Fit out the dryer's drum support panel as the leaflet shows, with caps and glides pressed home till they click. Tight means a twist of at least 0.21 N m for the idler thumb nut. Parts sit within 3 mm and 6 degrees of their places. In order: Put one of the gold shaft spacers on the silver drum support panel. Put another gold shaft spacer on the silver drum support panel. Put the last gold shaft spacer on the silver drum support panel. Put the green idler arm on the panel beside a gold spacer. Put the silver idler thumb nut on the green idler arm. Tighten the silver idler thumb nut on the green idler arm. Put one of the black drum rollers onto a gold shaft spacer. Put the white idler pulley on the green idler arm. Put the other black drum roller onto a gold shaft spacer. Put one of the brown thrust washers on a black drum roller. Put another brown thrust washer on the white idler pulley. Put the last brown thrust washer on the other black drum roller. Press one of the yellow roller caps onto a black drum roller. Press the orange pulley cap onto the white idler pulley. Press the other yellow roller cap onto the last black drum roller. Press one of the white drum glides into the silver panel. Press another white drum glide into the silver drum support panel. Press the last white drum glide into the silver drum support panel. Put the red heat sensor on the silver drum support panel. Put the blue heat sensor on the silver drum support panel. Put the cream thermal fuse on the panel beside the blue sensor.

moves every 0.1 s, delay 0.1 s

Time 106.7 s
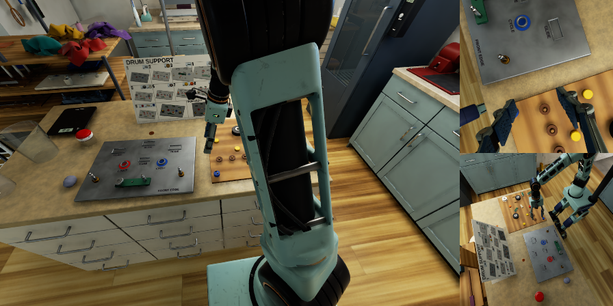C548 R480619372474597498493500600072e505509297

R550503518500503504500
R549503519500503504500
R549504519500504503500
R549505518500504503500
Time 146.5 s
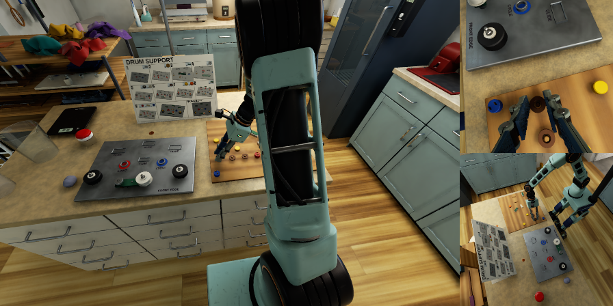C548 R487638373453588493486500599027e512517314

R457477491
R453482489
R450485488
R448487488
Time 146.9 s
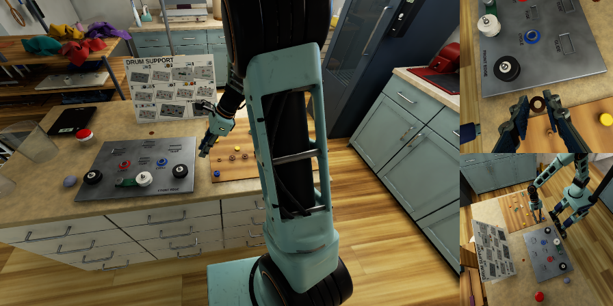C548 R470628369453588493486500599027e508512305

R448488489
R448489489
R450490488
R449492488e481503492
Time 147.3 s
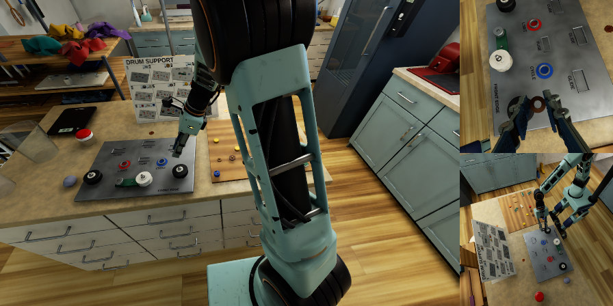C548 R447623364454588493486501599027e502512300

R448494488
R447496488
R449497489
R449499488
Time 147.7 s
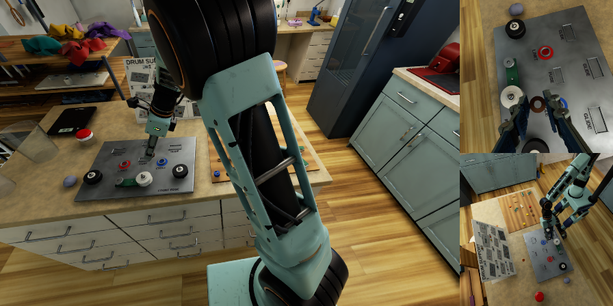C548 R424620358454588493486501599027e493514297

R448501488
R447503488
R448504488
R448504488
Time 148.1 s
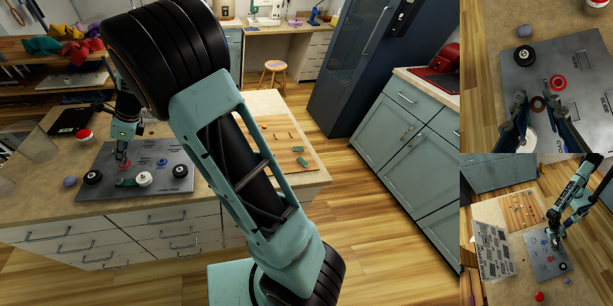C548 R401620353454588493486501599027e483520297

R452504489
R456506490
R464508492
R473510495
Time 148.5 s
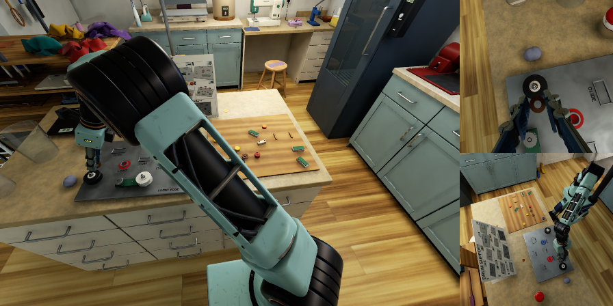C548 R380622348454588493486501599027e471529297

R484510497
R493509499
R498505500
hold
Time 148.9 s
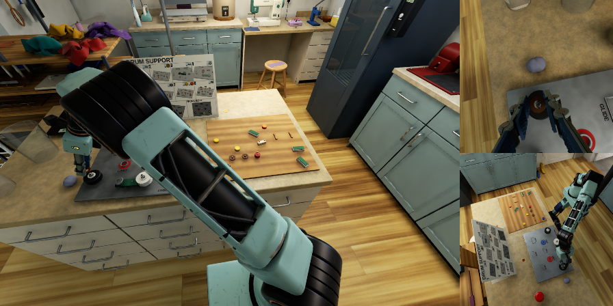C548 R372627346453588493486501599027e466534297

hold
hold
R500502500
R500505500
R500506500
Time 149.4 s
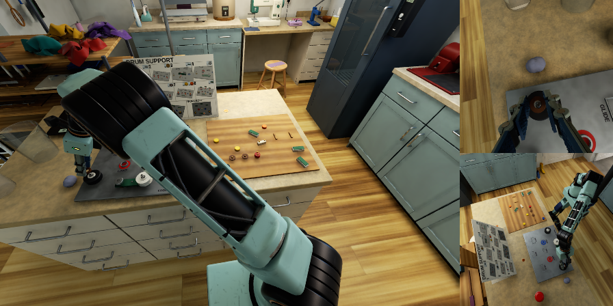C548 R371627346453588493486501599027e466534298

R501506500
R501506500
R500506500
R500506500
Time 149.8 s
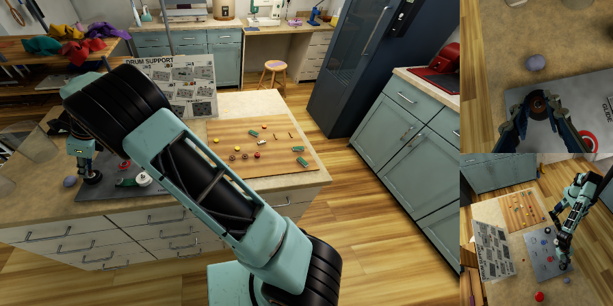C548 R372630346453588493486501599027e466535298

R500505500
R500505500
R500505500
hold
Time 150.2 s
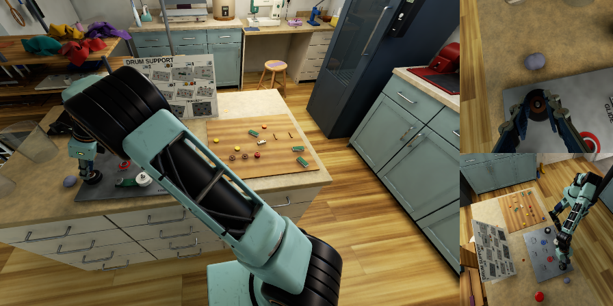C548 R372632346453588493486501599027e465536298

R500501500
hold
hold
R500501500500500500510
hold
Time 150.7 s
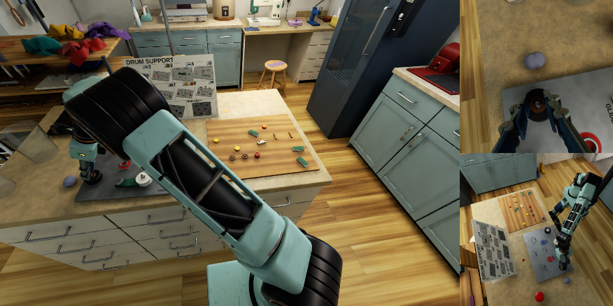C548 R371633346453588493486501599027e465536299

hold
hold
R500496500500500500505
R501487500
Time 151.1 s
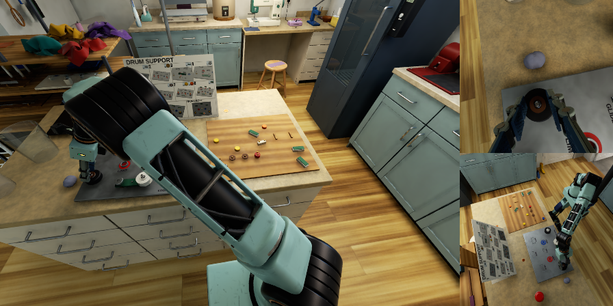C548 R372633346453588493486501599037e465536299

R509480502
R526478506
R541480510e524474496
R549486511
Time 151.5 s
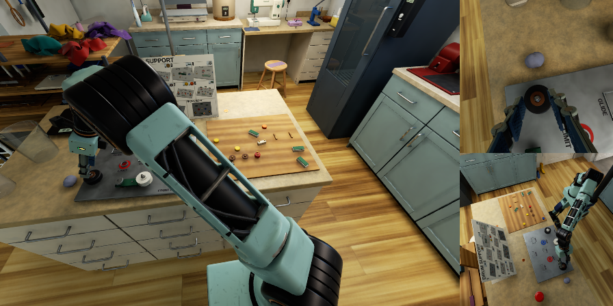C548 R377626347453588493486500599042e470531298

R551492511
R553494512
R553494511
R552494511
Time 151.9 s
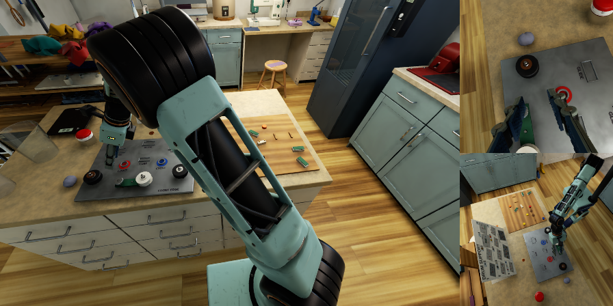C548 R399621353452588494487500599042e482520297

R553495512
R553497512
R553498512
R553499512
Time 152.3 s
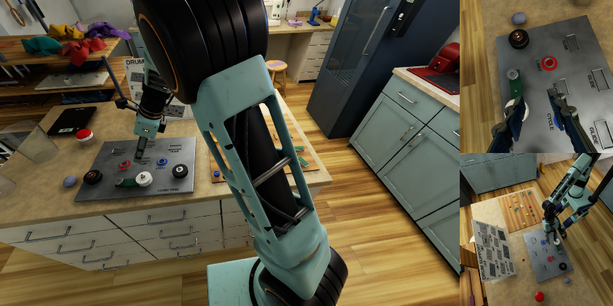C548 R422619358452588494486500599042e494513297

R553500512
R552501511
R552502512
R553503512e512499504
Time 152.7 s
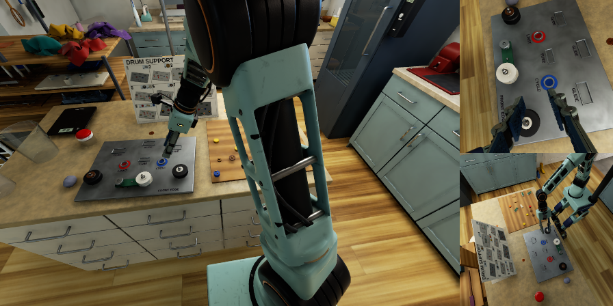C548 R446619363452588494486500599042e503510298

R552504512
R552506512
R552507512
R553508511
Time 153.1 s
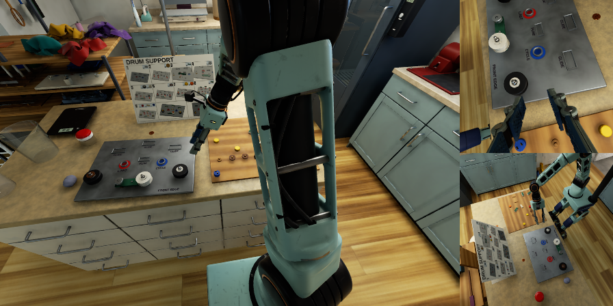C548 R469620368452588494486500599042e509510301

R552508511500500499500
R552509512
R550509512
R548509511
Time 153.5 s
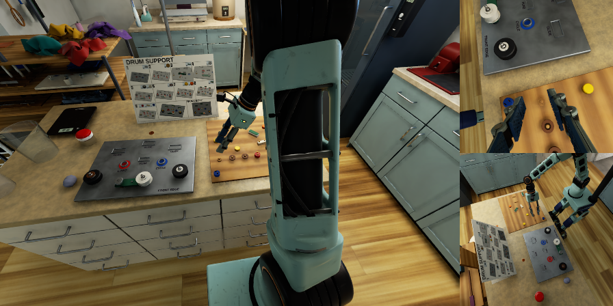C548 R492624374453588494486500599042e515512307

R542510509
R533511507
R524512506
R513511503
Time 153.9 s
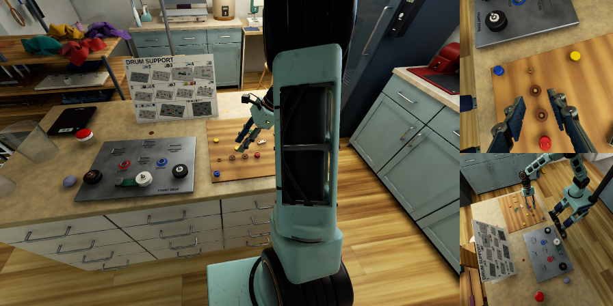C548 R511628378453588493486500599042e521516314

R505509501
R501505500
hold
R500500500
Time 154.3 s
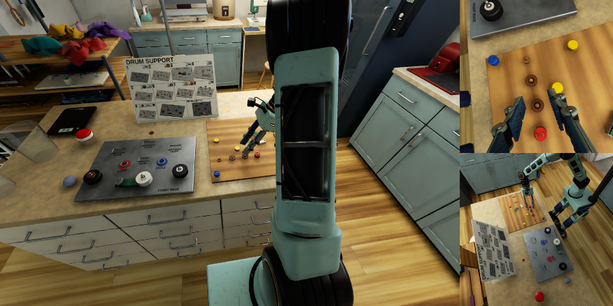C548 R514632379453588494486500599042e522518317

hold
R500501500
R500505499
R500510498
R500515497
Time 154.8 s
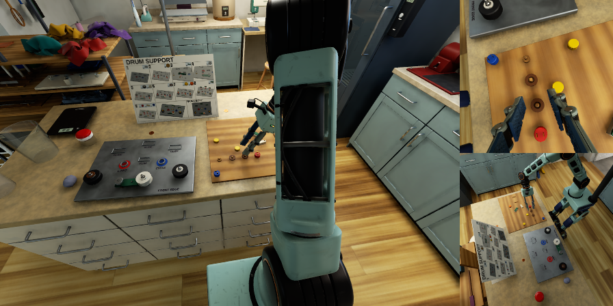C548 R514634379453588494486500599042e522518318

R500517497
R500515499
R500512499e497505507
R500508499
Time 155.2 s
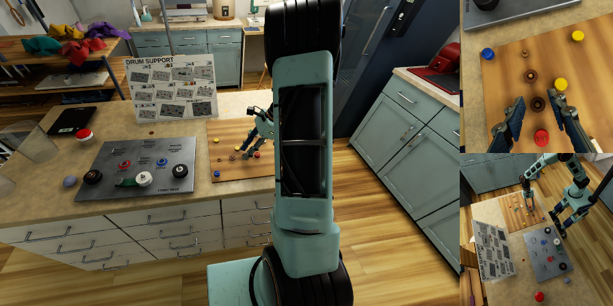C548 R514640378453588494486500599042e523521320

R500504500
hold
hold
R500500500500500500481
hold
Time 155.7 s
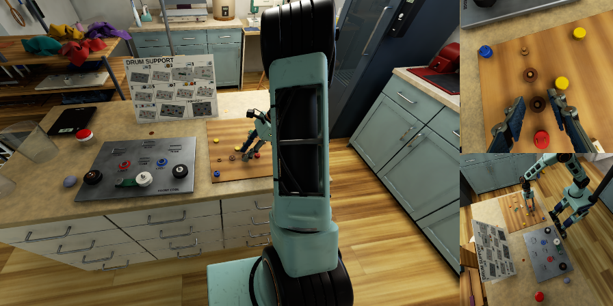C548 R514642378453588494486500599042e522522322

hold
hold
hold
hold
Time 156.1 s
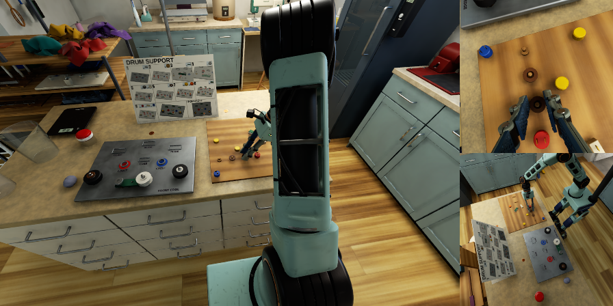C548 R514642378453588494486500599027e522522322

R500500500500500500494
hold
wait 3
R500491500
R497482499
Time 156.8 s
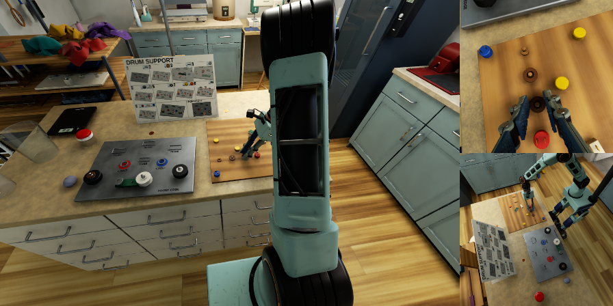C548 R514642378453588494486500599027e522522322

R482476494
R466476488
R455482484
R451489482
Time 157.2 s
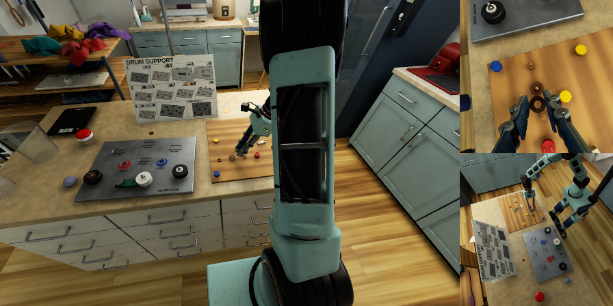C548 R507633375453588494487500599027e519516314

R449492482
R449493482
R449493481
R448493481
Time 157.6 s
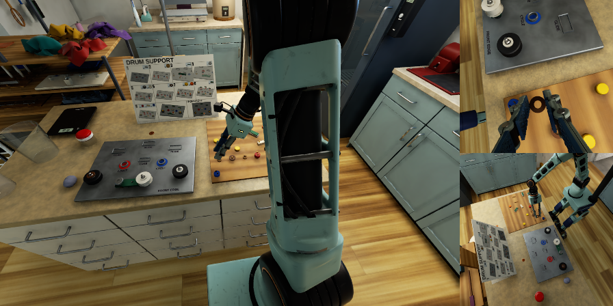C548 R485629367454588493486500599027e513511304

R449494482
R450494482
R449493481
R449493482
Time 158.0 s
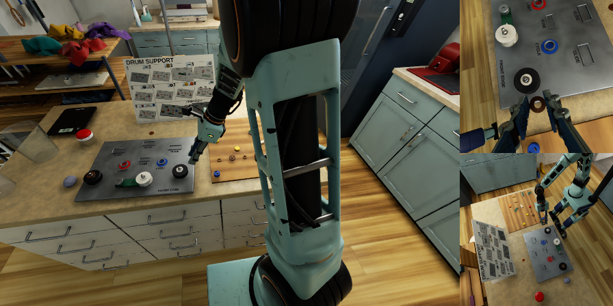C548 R462626358454588493486500599027e508508297

R449493482
R449493482
R452494483
R456496484e484503493
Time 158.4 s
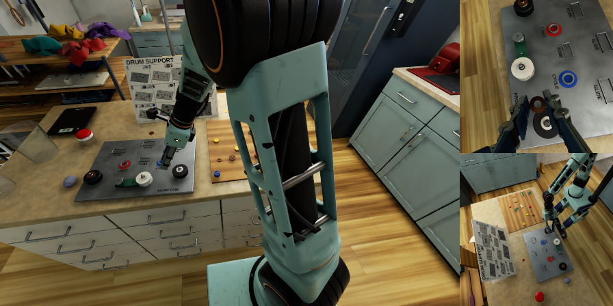C548 R439623350454588493486500599027e503508292

R463500486e484504495
R471503490
R483507494
R492508497
